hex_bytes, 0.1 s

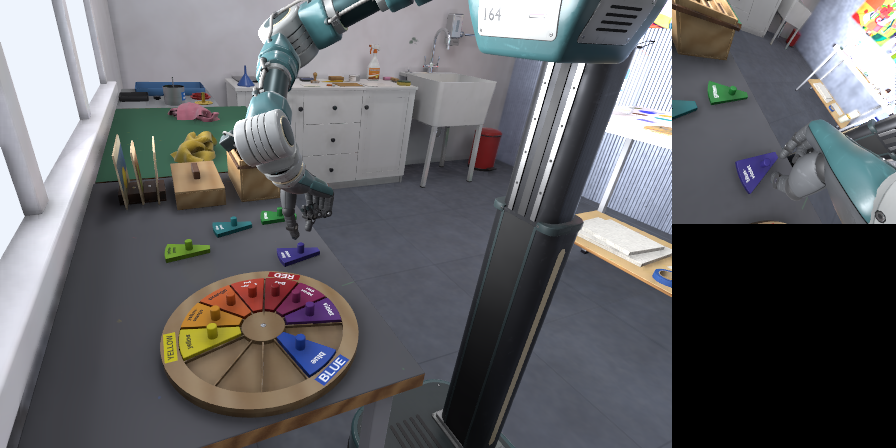R -44 355 660, 1 100 -1, 57 1 82, 12, tips 15 28 124, 15 66 125, 6 44 74, -10 40 66, -21 39 60. Base. Camera 425, 3 46 89, 100 -6 0

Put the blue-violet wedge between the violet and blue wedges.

8178158417F980C803E1A800800800800800800800800800800800800800800800800800800
